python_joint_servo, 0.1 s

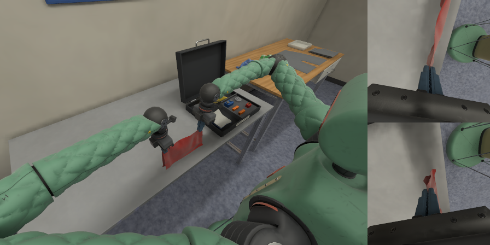R joints 98 42 -92 133 -84 81 0, 533 -49 169, 0 13 -99, -100 0 0, 2. L joints 114 56 -110 136 -79 73 -13, 534 172 169, 0 -14 -99, -100 0 0, 2. Torso joints 598. Base. Camera 144 409 772, 54 -48 -69, -64 -77 4
right.servo_j([1.718, 0.735, -1.610, 2.317, -1.461, 1.405, 0.004])
right.gripper.move(0.002)
left.servo_j([1.995, 0.978, -1.922, 2.373, -1.381, 1.275, -0.232])
left.gripper.move(0.002)
torso.move(0.598)
base.move(0.000, 0.000, 0.000)

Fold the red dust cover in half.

right.servo_j([1.717, 0.733, -1.611, 2.313, -1.460, 1.406, 0.002])
right.gripper.move(0.000)
left.servo_j([1.994, 0.977, -1.922, 2.370, -1.379, 1.275, -0.234])
left.gripper.move(0.000)
